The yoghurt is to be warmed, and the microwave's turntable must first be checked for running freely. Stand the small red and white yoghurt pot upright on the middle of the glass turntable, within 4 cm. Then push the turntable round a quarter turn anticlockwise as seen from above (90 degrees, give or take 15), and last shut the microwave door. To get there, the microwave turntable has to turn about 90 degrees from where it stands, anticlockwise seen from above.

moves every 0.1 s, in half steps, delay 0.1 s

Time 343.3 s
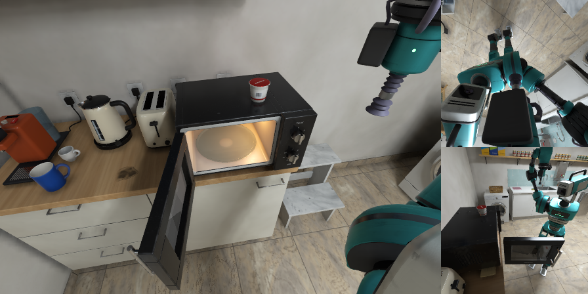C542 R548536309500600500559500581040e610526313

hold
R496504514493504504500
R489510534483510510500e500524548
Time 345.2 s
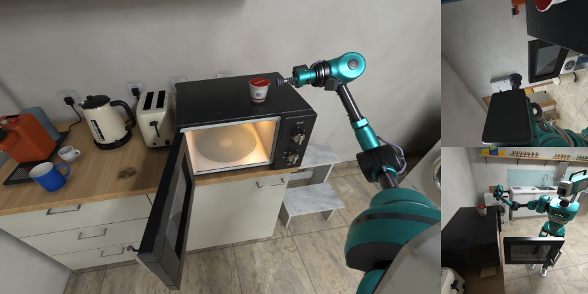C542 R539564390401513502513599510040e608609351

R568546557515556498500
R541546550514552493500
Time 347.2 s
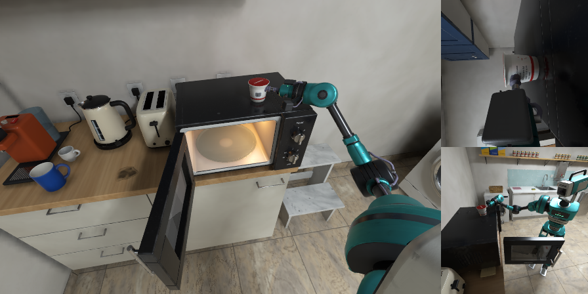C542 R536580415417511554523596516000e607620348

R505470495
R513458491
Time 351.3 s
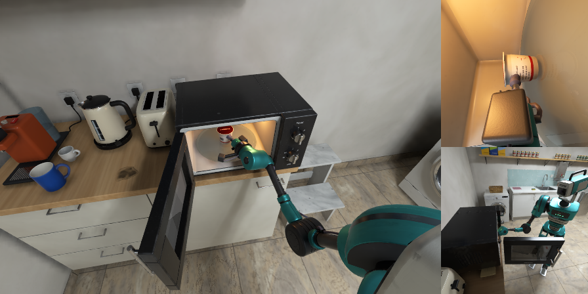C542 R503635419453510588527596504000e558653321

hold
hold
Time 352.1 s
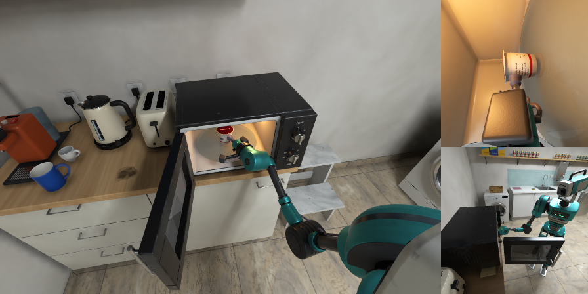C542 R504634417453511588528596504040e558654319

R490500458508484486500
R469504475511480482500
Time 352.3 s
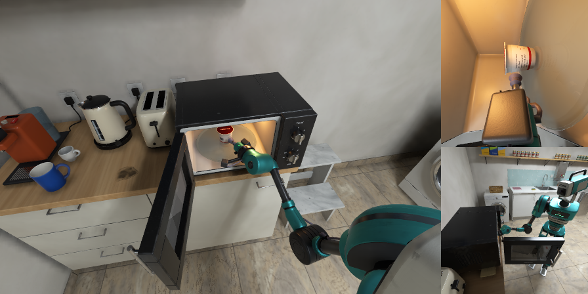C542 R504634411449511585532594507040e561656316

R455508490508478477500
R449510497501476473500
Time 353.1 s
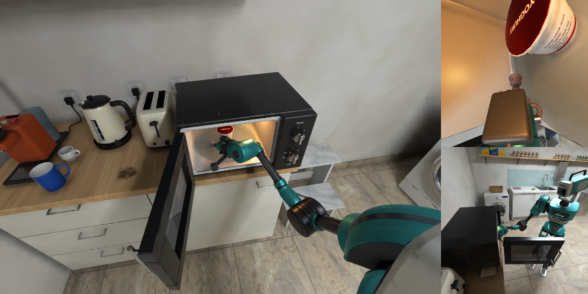C542 R484637410436540566564575517040e561646333

R462516502489484472500e481450542
R468526504490488477500e490454539
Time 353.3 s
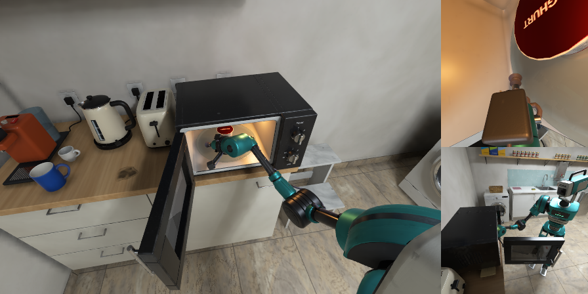C542 R480638411437550559571568518040e558641337

R478534505492490483500e493466527
R487534501496494491500e500482516
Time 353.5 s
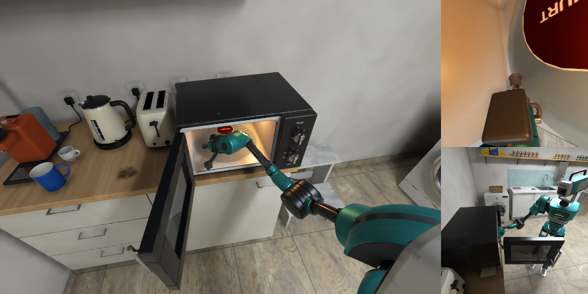C542 R476642411439557555575563519040e557636342

R496524501e506490510
Re503498503
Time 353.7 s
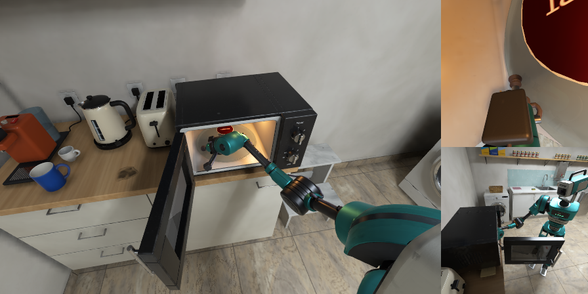C542 R475644411439559553577561519040e557633343

R500508500498500499500
hold
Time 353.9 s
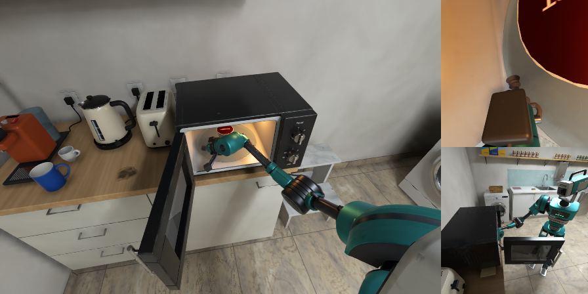C542 R476645412439559553577561519040e557633344

hold
R502506492500502500500
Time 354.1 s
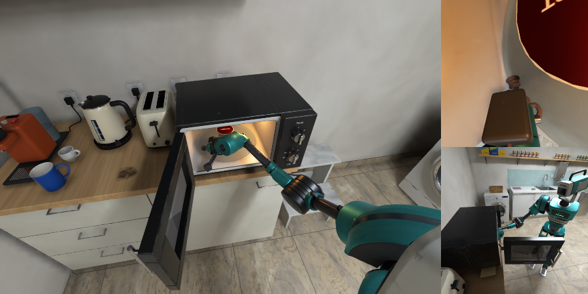C542 R476645412439559553577561519040e557633344

R511506482500506500500e521512499
R520506472500512500500e535514499
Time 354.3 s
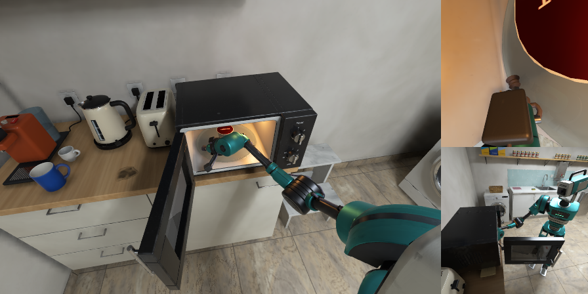C542 R476645411440559554577561518040e558633344

R530506466500514500500
R541506463500518500500
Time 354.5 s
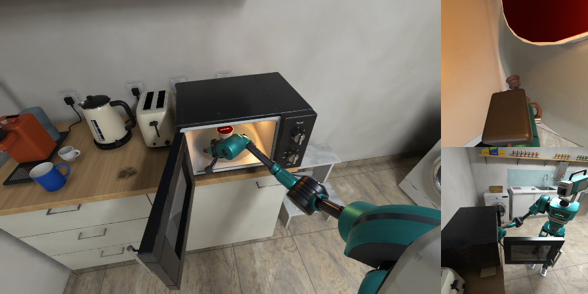C542 R479645407443559557578561515040e562635344

R551508464498520499500
R558506470498522499500
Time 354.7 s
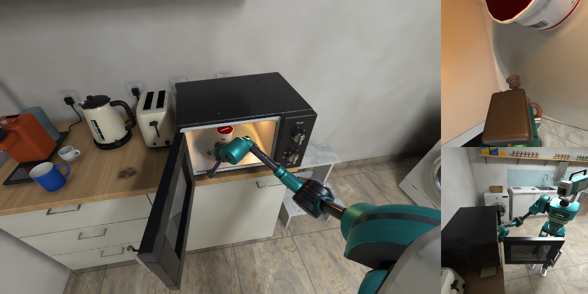C542 R484645403447559561579561509040e566637343

R562506477500522500500e546524483
R566506486500522500500e547518486
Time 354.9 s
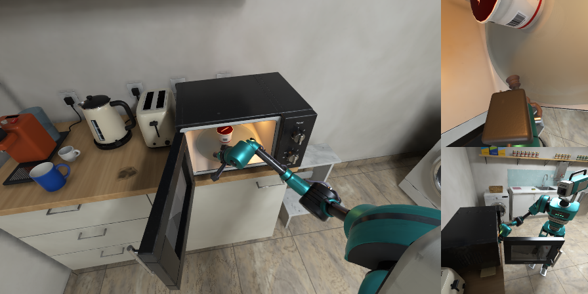C542 R491645400452559565579561503040e572639341

R568506493498522499500e554502498
R567506503500522500500e558486509
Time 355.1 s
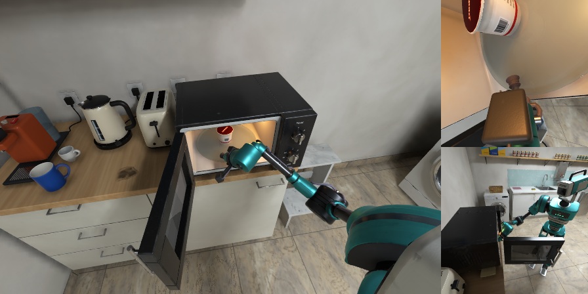C542 R498645399457559568579561496040e577641340

R565506511500520500500e555480510
R558506517500518500500e545482510
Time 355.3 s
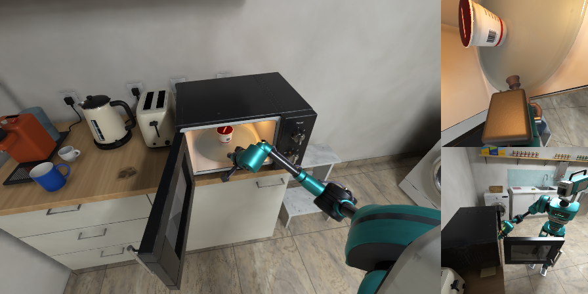C542 R505645400463559572579561490040e583640341

R549506519500518500500e533484507
R537506518500514500500e522488504
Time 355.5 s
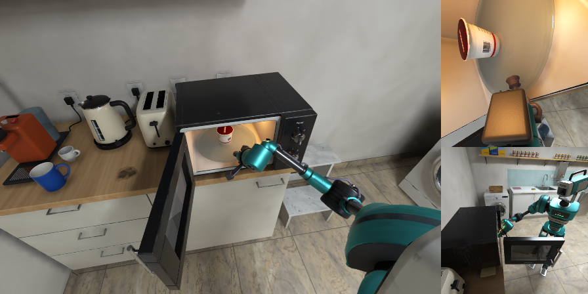C542 R511645402468559574578561485040e588638342

R523506514500510500500e514492502
R513506507
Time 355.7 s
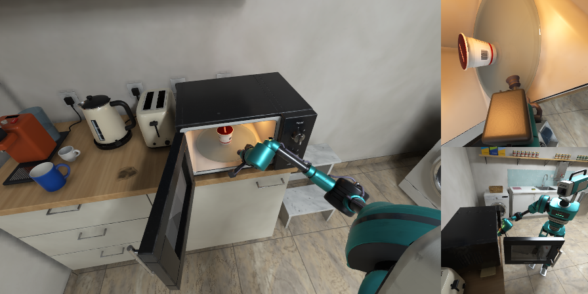C542 R514645404471559575577561481040e591636343

hold
hold
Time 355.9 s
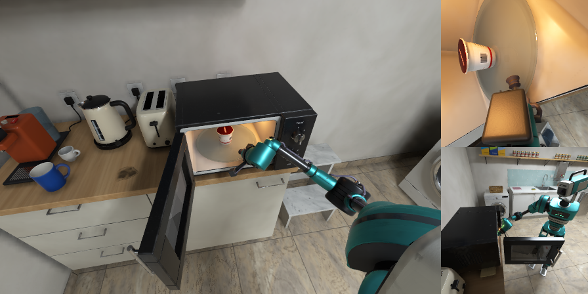C542 R515645404472559576577561480040e592635343

hold
R497484489498500499500
R492462477495498497500
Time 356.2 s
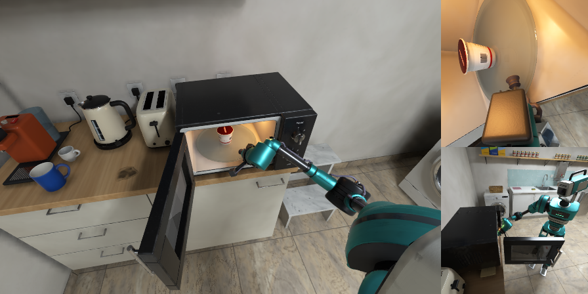C542 R515645404472559576577561480040e592635343

R476438465493494494500e482468530
R459426450488490491500e466450543
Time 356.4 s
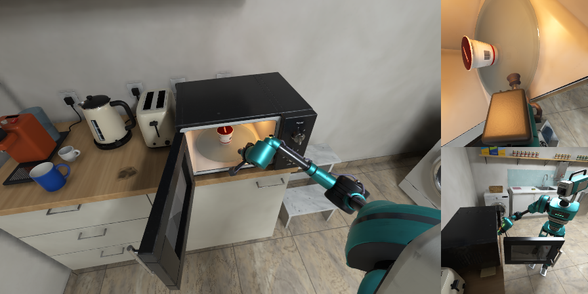C542 R515641402473561574578560480040e591634345

R444422438483488485500e444436547
R435422433482488483500e428426545
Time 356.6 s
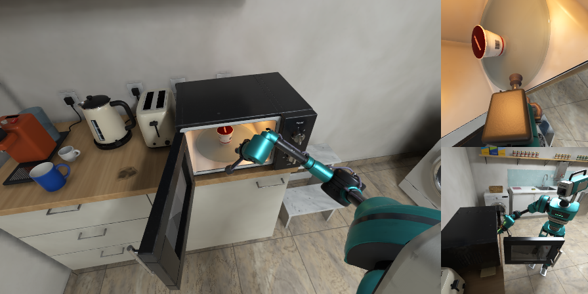C542 R510633396472565571581556480040e587629349

R431426432480486482500e418422538
R429426432475482483500e412420528
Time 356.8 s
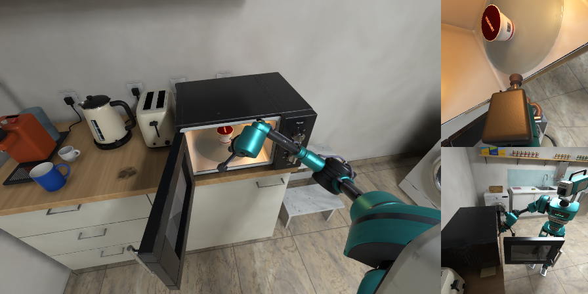C542 R503624389474572565585549480040e579620354

R429422434474480487500e412416518
R430418436472480488500e417408507
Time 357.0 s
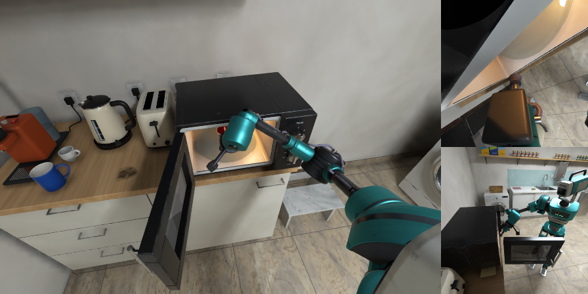C542 R495616381475579556589541482040e570612358

R437410442465480491500e424402499
R440404447462480494500e432400490
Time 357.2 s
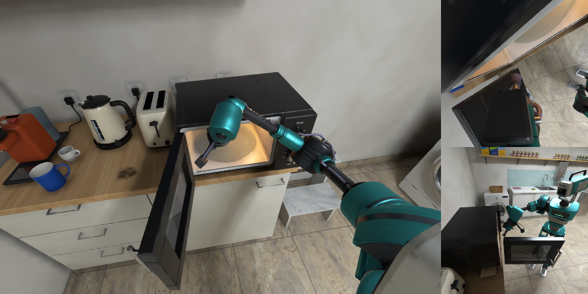C542 R487607374475585546592535484040e560602359

R436414444473484491500e429400477
R430424436487490488500e425398462
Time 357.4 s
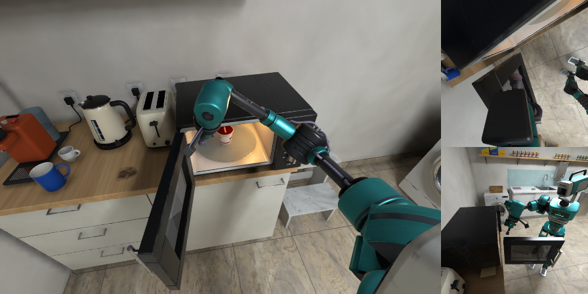C542 R481597368475592531594530487040e553590358

R420442425502498484500e418400443
R418462420513502481500e410410425
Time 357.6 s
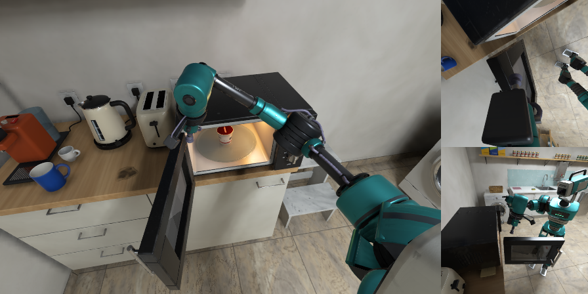C542 R473588361479595525596525489040e544579354

R418480420519504476500e406424403
R425496424517506474500e405448388
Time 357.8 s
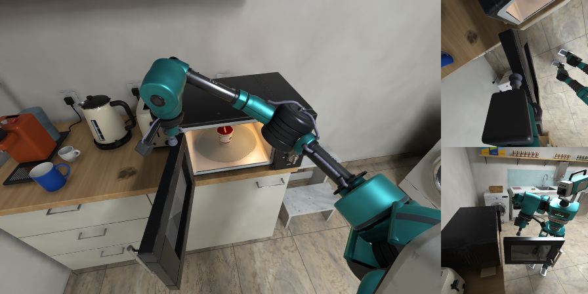C542 R464584352486595529598517489040e534568345

R449534441512506478500
R479572461506504485500
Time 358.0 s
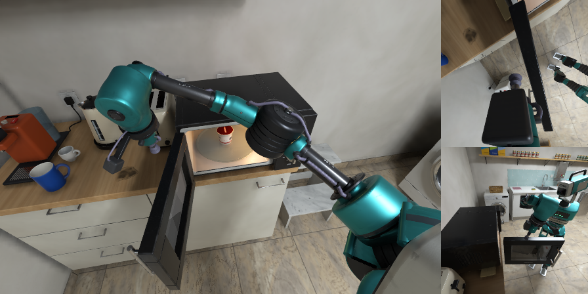C542 R455583343497593536599508488040e523562332

R513572483502502492500
R535552495e528518544
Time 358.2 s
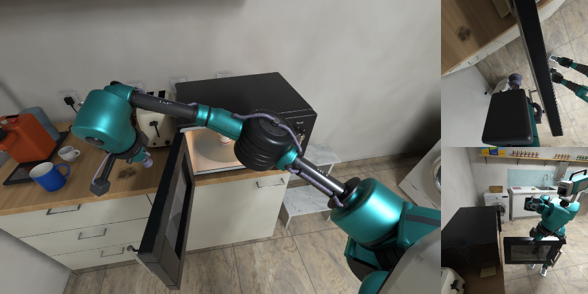C542 R452590339504592538599502486040e518565329

R542528499501498498500e537496541
R544512497502494494500e537482531
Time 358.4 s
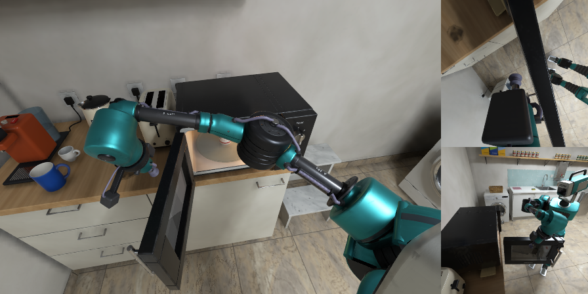C542 R456596338505592539599501486040e521567333

R561502495506490485500e539468525
R582500497508486477500e547458525
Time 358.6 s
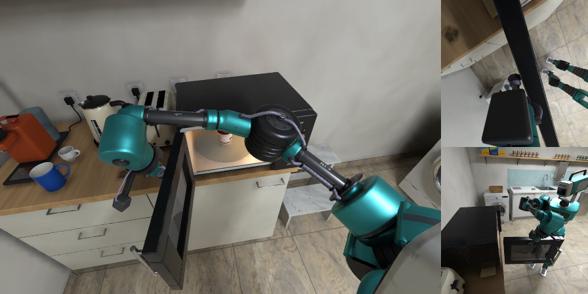C542 R461598337505592540599499488040e525565337

R593498502508486477500
R595498508512490478500
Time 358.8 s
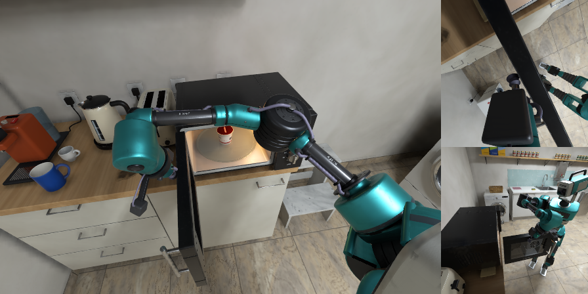C542 R470598337511589543599491494040e531561340

R595502517514494479500
R593498524513496483500
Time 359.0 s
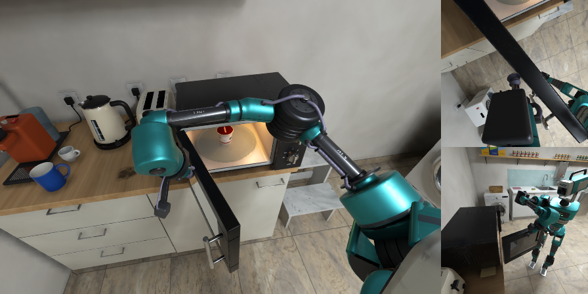C542 R480598338516586548599483497040e537559343

R591498532514500487500e572436500
R588500542515502490500e577426491
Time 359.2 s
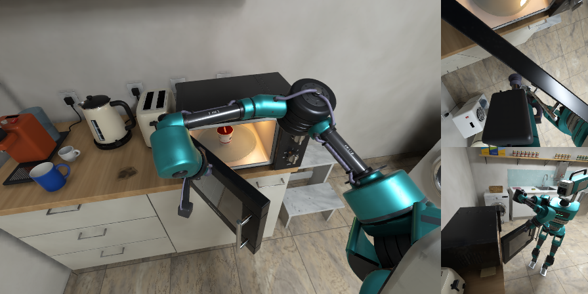C542 R491598340520583553597477498040e544558347

R585496547517502492500e574472511
R577498553516502494500
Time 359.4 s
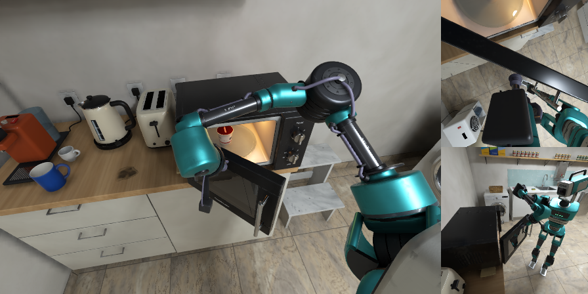C542 R501598345524578558596473496040e553549346

R570500558517504498500
R563500558516504500500
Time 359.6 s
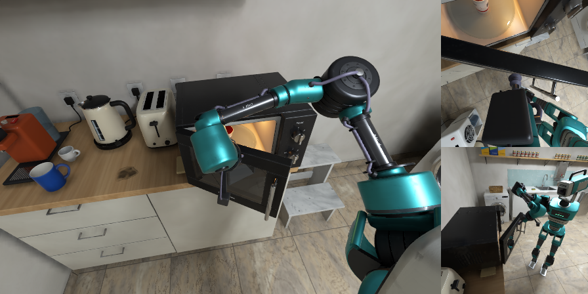C542 R510598351526574562596472494040e561549349

R555498558516504500500
R549498558518504503500
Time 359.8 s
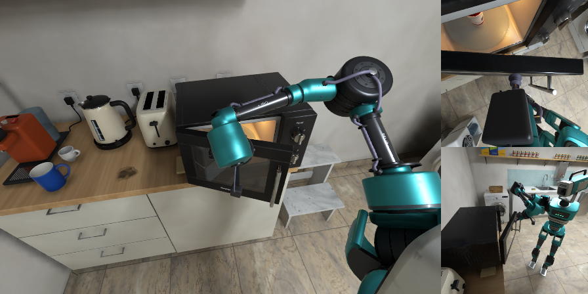C542 R517598357526570566596472491040e569550351

R541500556515502504500
R536500553514502504500
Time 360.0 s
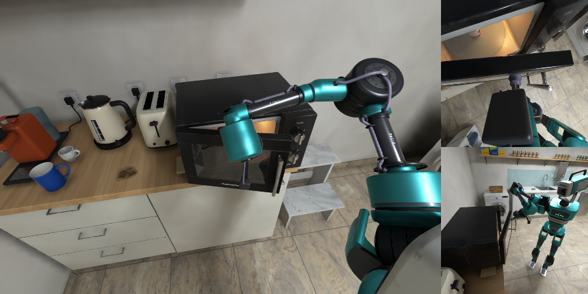C542 R523598364527566571596474488040e575552352

R529500547513502506500e543528511
R522500541511502505500e536536514
